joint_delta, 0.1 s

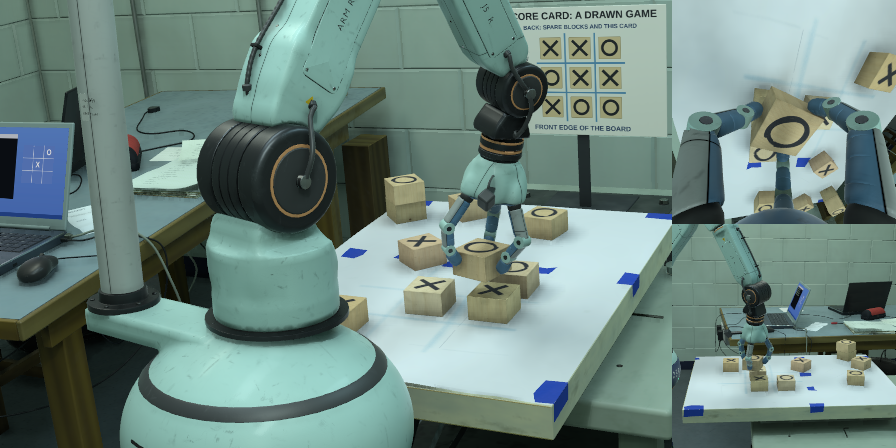R joints 10 27 121 19 36 -110, 390 -25 100, -7 20 -98, 13 97 19, 61, tips 0 -35 146, 35 18 146, -36 19 146. Torso joints 322. Base. Camera -882 -836 657, 73 61 -31, 62 -78 -10

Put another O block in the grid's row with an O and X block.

R516492551482473403485t500505498i486496497m515496497 B500500500
